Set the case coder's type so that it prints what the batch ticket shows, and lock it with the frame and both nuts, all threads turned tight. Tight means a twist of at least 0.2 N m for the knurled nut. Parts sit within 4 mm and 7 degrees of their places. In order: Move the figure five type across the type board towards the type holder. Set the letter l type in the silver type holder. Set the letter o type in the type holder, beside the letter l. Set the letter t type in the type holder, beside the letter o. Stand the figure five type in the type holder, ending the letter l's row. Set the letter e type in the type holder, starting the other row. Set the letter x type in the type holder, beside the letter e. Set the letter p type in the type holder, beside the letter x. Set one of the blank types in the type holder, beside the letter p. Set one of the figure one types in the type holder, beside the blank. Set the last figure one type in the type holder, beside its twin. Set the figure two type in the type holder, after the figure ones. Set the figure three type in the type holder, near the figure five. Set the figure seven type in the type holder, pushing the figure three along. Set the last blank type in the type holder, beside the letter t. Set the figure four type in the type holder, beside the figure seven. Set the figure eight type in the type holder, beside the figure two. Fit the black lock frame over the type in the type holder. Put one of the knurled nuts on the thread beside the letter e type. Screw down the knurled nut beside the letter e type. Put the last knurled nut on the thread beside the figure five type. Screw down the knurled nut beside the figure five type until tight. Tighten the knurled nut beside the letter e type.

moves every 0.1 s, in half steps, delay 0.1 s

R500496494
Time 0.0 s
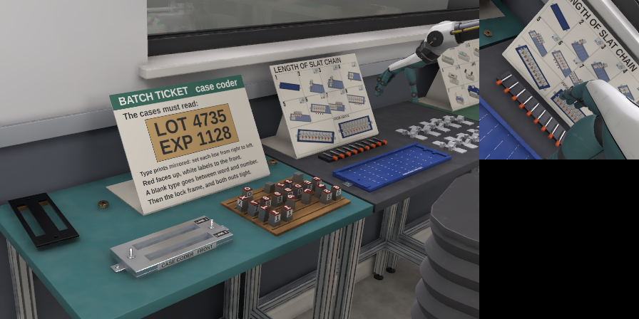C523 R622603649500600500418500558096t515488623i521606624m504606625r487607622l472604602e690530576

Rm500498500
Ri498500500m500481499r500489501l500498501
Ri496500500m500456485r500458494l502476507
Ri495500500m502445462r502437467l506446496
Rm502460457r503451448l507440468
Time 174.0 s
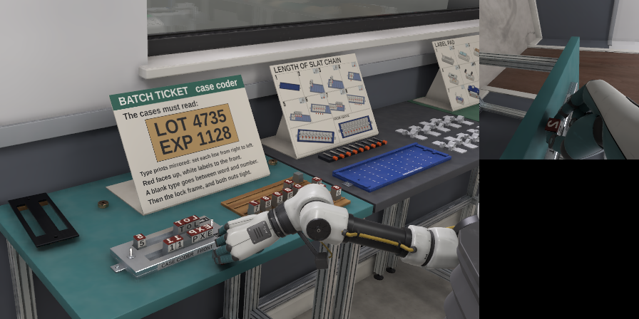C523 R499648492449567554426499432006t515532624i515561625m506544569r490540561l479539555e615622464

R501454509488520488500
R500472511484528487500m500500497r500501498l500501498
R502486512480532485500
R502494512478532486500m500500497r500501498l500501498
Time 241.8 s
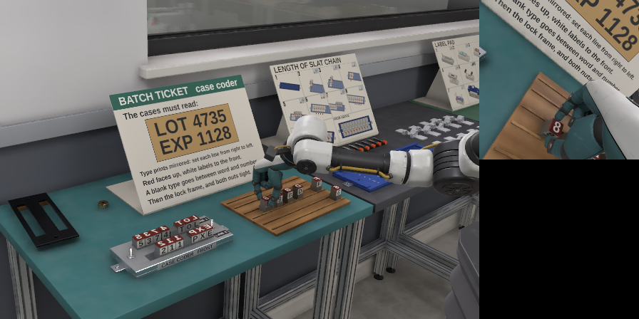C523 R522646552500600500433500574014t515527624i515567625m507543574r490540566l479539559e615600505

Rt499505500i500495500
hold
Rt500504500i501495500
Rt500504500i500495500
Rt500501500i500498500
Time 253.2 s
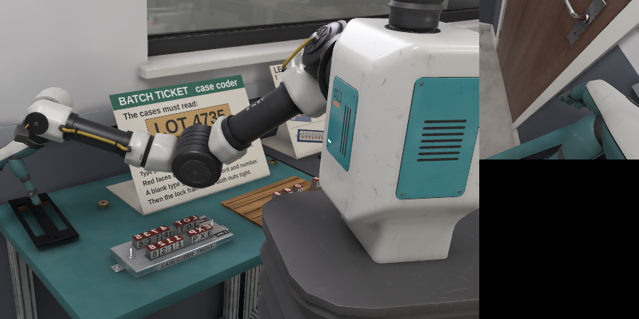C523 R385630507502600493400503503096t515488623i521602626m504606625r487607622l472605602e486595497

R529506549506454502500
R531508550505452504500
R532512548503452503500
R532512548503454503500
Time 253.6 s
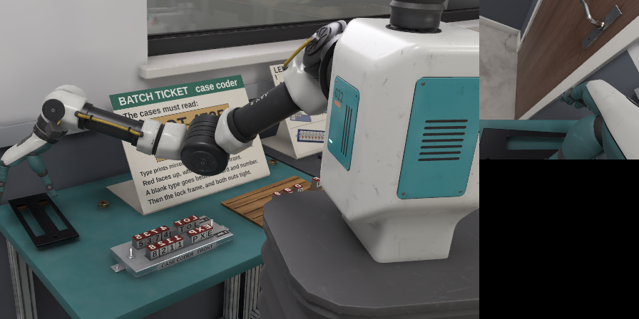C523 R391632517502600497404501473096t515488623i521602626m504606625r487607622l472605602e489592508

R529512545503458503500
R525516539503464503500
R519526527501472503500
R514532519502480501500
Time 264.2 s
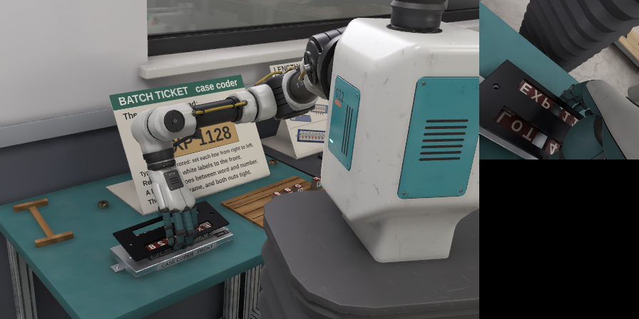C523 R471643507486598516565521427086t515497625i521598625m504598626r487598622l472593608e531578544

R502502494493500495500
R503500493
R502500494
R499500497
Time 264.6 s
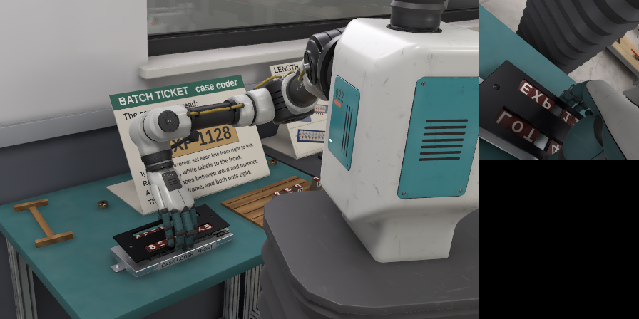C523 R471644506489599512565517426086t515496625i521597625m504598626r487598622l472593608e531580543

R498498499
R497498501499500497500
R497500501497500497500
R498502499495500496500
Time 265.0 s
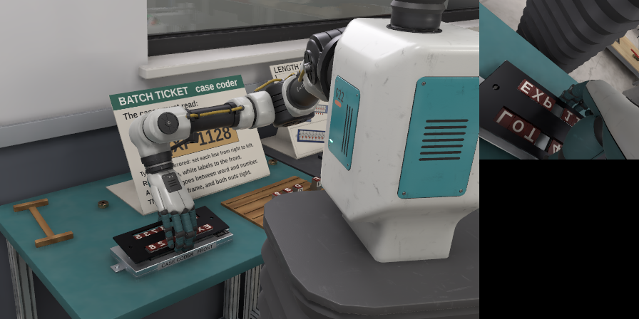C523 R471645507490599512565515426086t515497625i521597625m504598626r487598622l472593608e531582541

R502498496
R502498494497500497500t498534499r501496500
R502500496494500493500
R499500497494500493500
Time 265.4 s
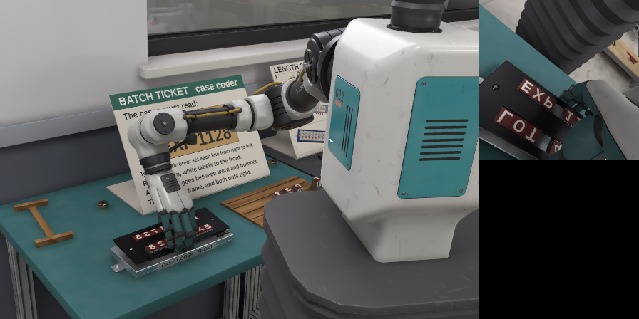C523 R471646506492599509565512425086t515496625i521597625m504597625r487598622l472593608e530584540

R498498499495498496500
R498496499
R498496499496500498500
R500498500495500496500
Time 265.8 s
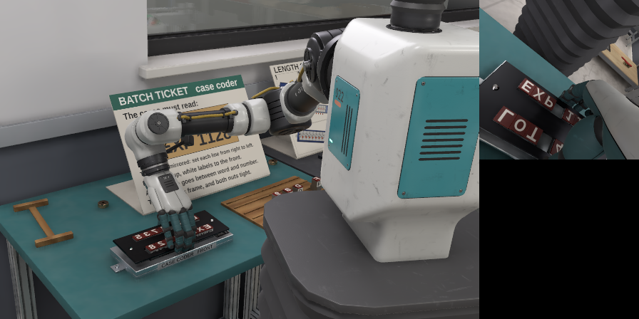C523 R471647506496600505566507425086t515496624i521597625m504597625r488598622l472593608e529585539

R498498499493500495500
R499500497495498496500
R499500497495498496500
hold
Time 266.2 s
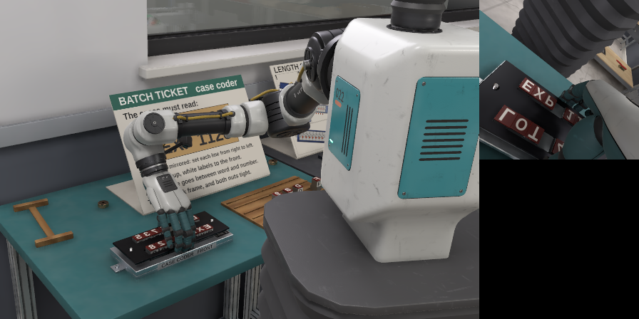C523 R471647506499600501566502425086t515496624i521597625m504597625r488598622l472593608e528587538

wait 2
R501500498t499517501i500489501m500495500r500497500
Rt500501500i500500501m500500501r500500501
Rt500498500i500502500m500502500r500503500l500502499
Rt500497500i500504500m500505500r500505500l500504498
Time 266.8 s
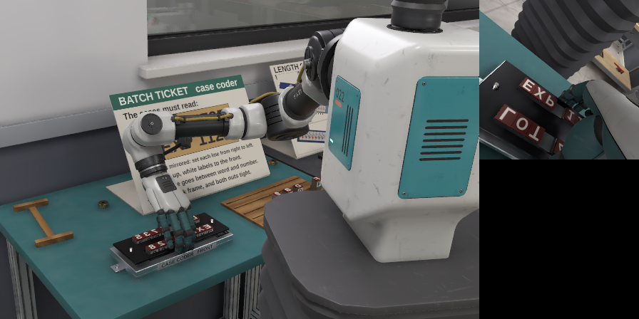C523 R471648506500600500566500425089t515494624i521599626m504598625r488598622l472593608e528588537

Rt500494499i500507499m500509500r500508500l500508496
Rt500494499m500509500r500506500
Ri500503499m500505500
Rt500499500m500501500l499507497
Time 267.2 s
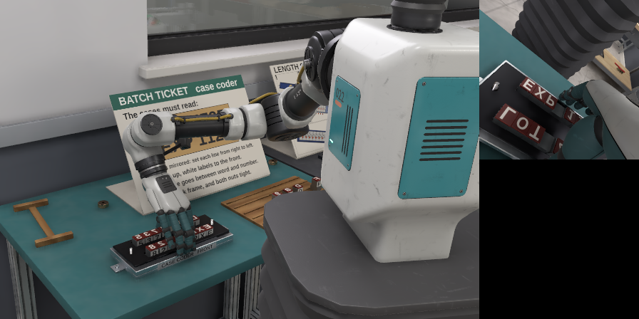C523 R471648507500600500567500425096t515488623i521604625m504607625r488606622l473598606e528588537

Rm500499500l499506497
hold
R499488497
R501472498
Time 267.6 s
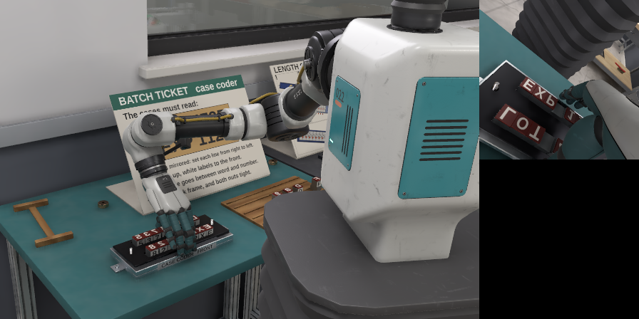C523 R471648506500600500567500425096t515488623i521606624m504607625r488607622l472604602e528587537

R501460498
R501456498
R499454497
R499454497
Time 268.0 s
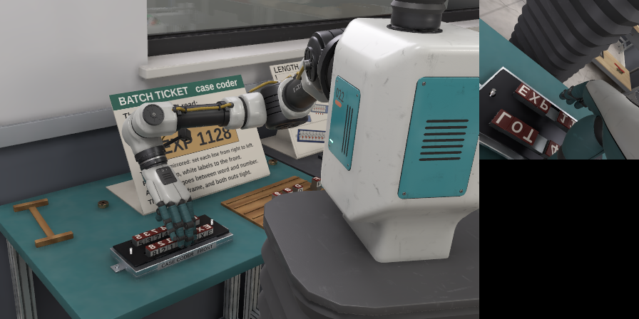C523 R471641506499600500566501425096t515488623i521606624m504607625r488607622l472604602e527578543

R501464498
R501480498
hold
hold
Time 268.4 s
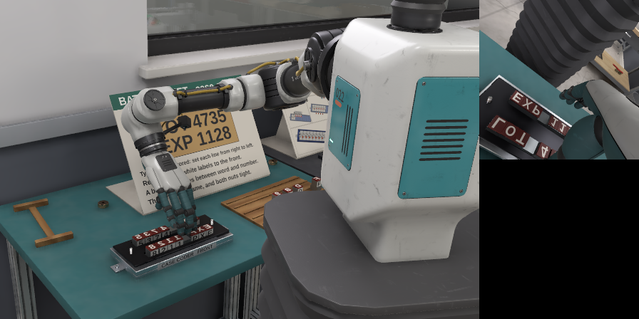C523 R471635507499600500567501425096t515488623i521606624m504607625r488607622l472604602e526573545

hold
Rm500499500
Ri498500500m500483499r500493501l500499501
Ri496500500m500456487r500465497l502480507
Ri495500500m501444463r502438472l505448498
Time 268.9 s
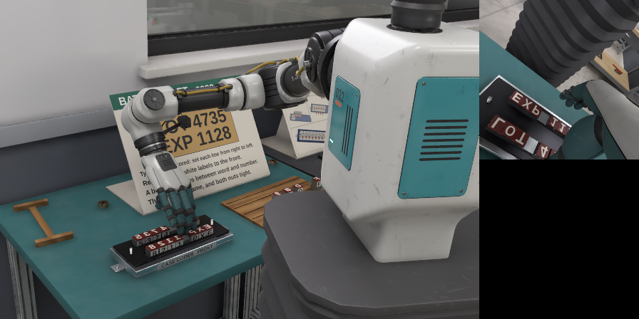C523 R471635506499600500567500425093t515488623i519606624m504584623r487593623l472598605e526573545

R501496498i496500500m502461455r502447451l507438471
Rm502483469r503474451l505461452
Rl502488464
Rm500498493r500500491l500501484
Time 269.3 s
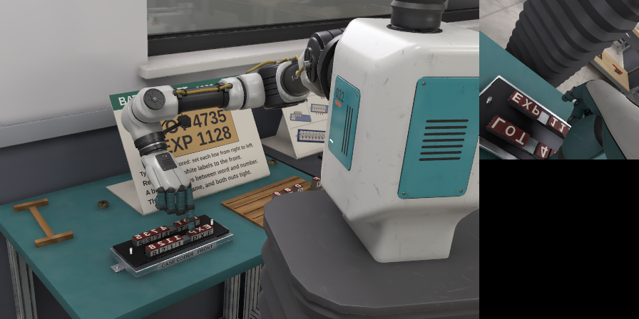C523 R471635507499600500566501425072t515488623i515605624m506544579r490540569l479538565e526572545

Rr500500498
R492498499501506498500t500511502i500483502m500500497r500500499l500501497
R480498502502516496500r500500499
R460500507504528495500t500514501i500486501
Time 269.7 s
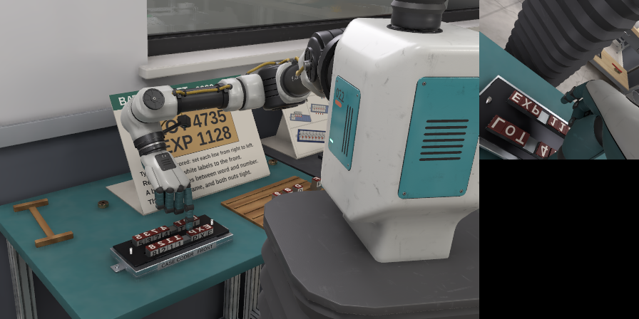C523 R470635507501600500563500422057t515496625i515591626m506544574r490540567l478539560e525574544

R443500513506538492500t500510500i500490500
R429500514506546490500t500508499i500490499
R423500513507550488500t500509499i500490499
R423500513507552488500t500510500i500495500
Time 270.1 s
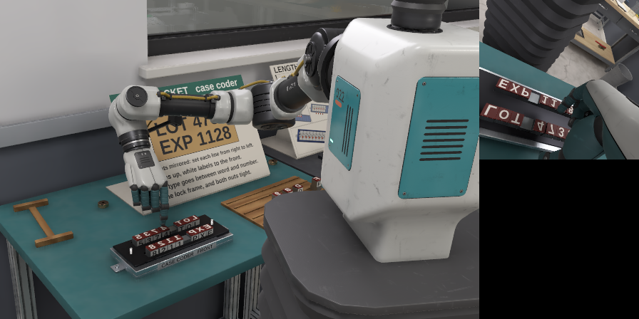C523 R457636510508600503539500408038t515508624i515579625m506544575r490540566l478539560e519585536

R428500516505554489500t499500500i500499500
R438500520502554494500t500507499i501491499m500500498r500500499l501500499
R450498522501554498500t500503500i500498500m500500499r500500499l501500500
R457498525502554501500t500504500m500500501r500501500
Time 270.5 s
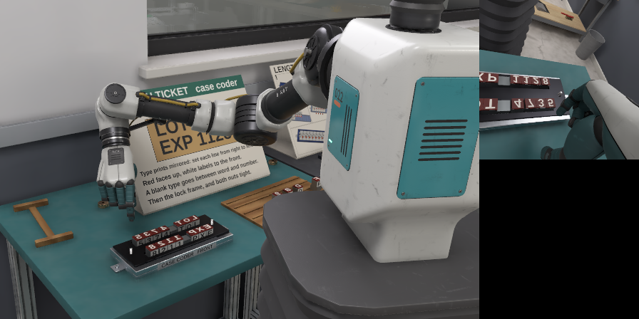C523 R445636513515599500503499400028t515516624i516572625m506544573r490540566l479539559e512588531

R465498527501554503500t500506500i500496500m500500501r500501500
R470498526503554503500t501517497i501484497m500500497r500500498l500500498
R472498525502554505500t500501500i500502500m499500500r500499500l500499500
R475498524504554506500i499508501m500500501
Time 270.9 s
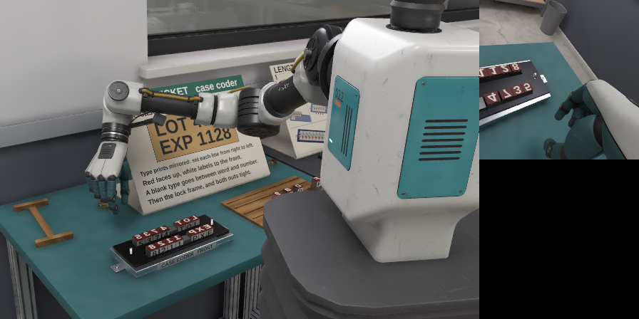C523 R438637519513599496467501406013t516526623i516565624m506544572r490540565l479539559e515583536

R478498526503554508500l500500501
R483498525503554508500
R485498526505554509500
R485498526506554507500
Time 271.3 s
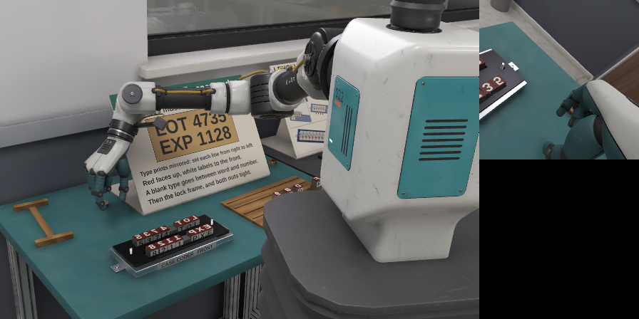C523 R434637524507600495435501424026t515519624i515575625m506544574r490540566l479539560e522575543

R486498524508554508500
R486498524508554506500
R488498523508552506500
R487498525508554506500
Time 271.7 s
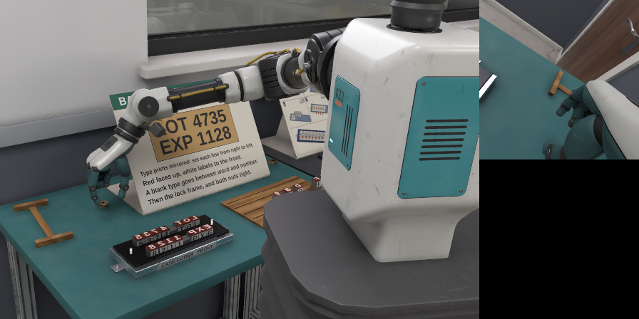C523 R431637530502600499413501451026t515519624i515575625m506544574r490540566l479539560e527565548

R488498523511552505500
R489498521511554505500
R490498524511554505500
R490498524512554503500
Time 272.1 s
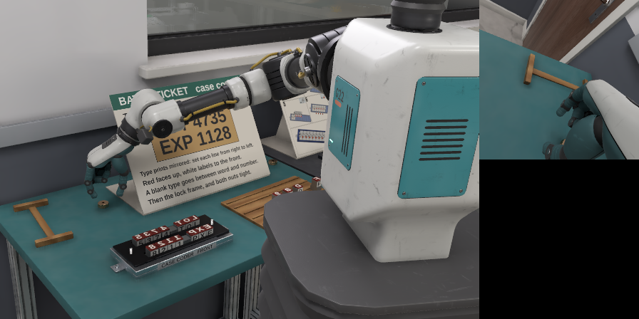C523 R428637535500600505401501485026t515519624i515575625m506544574r490540566l479539560e530569547

R487498525513554501500
R487498525512554498500
R487498525512554498500
R487498525512554496500
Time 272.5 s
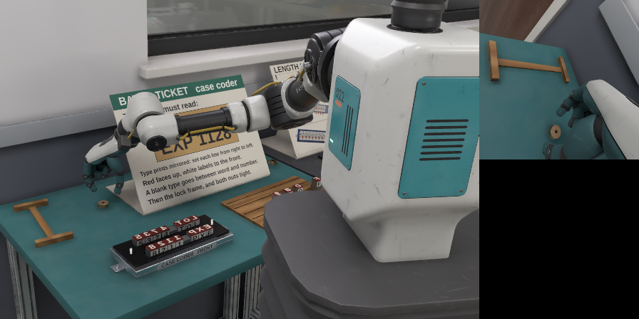C523 R426637541503599512402501521026t515519624i515575625m506544574r490540566l479539560e529586538

R487498525512554496500
R487500525510554496500
R487500525511552494500
R488504523509550493500
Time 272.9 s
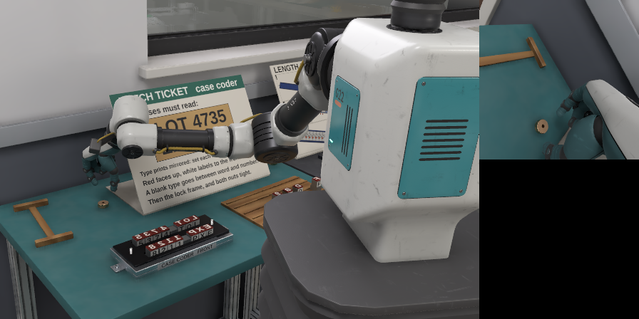C523 R424638546511598516416500554026t515519624i515575625m506544574r490540566l479539560e520599525

R489506521509544493500
R491516516507536494500
R494528510505528493500
R498528506504518495500
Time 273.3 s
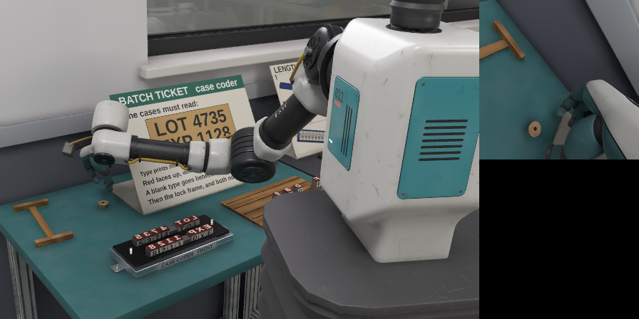C523 R422641550519597517432501574026t515519624i515575625m506544574r490540566l479539560e509603514

hold
hold
R503496499
hold
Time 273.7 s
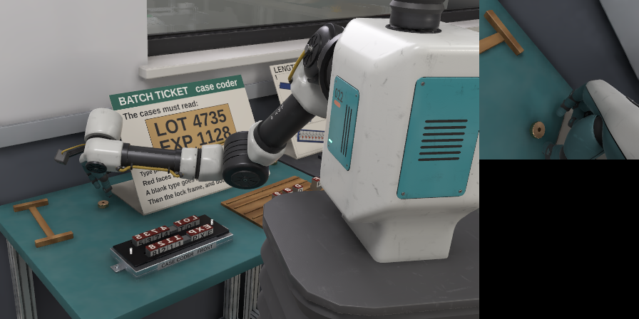C523 R422643551520596517435500576026t515519624i515575625m506544574r490540566l479539560e508604511

hold
hold
R502512496499500502500
R500526494
R502534494499500502500
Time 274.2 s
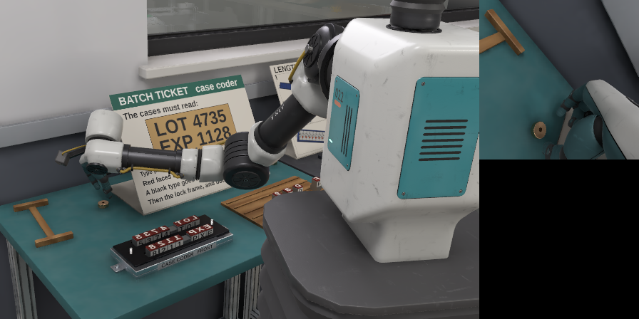C523 R422646550520597517435500576026t515519624i515575625m506544574r490540566l479539560e508605511

R502528496
R501522498
R501516498
R501508498
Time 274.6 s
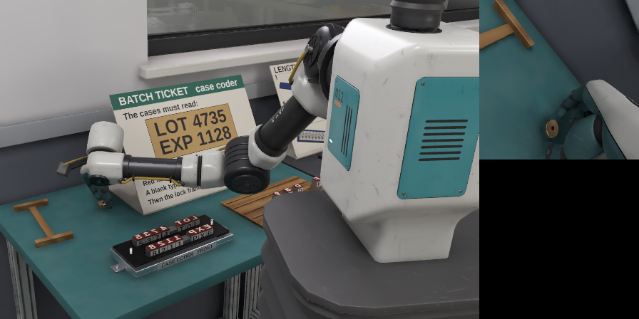C523 R421651550519597517435500576026t515519624i515575625m506544574r490540566l479539560e508606509

R503504499
hold
R502498496
hold
hold
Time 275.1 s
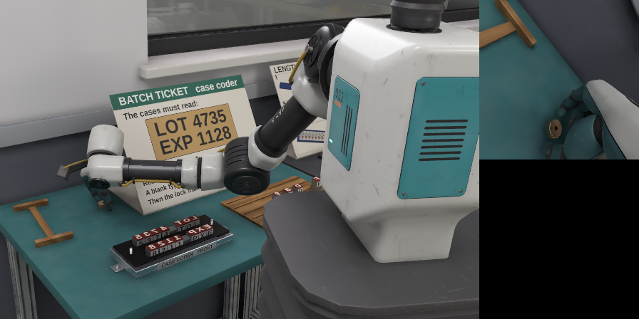C523 R422652550519597517435500576026t515519624i515575625m506544574r490540566l479539560e508606508

hold
Rt500506500i500495500
hold
Ri500495500
Rt500504500i500494500
Rt500504500
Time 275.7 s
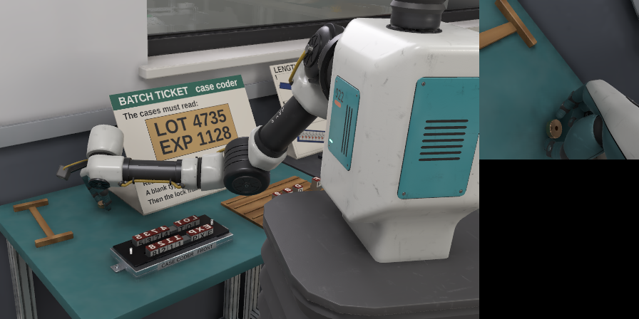C523 R421652550519597517435500576019t515524624i515571626m506544574r490540566l479539560e508606508

Rt500504500i500494500
R503498499t500504500i500494500
Rt500504500i501494500
Rt500502499i500496499
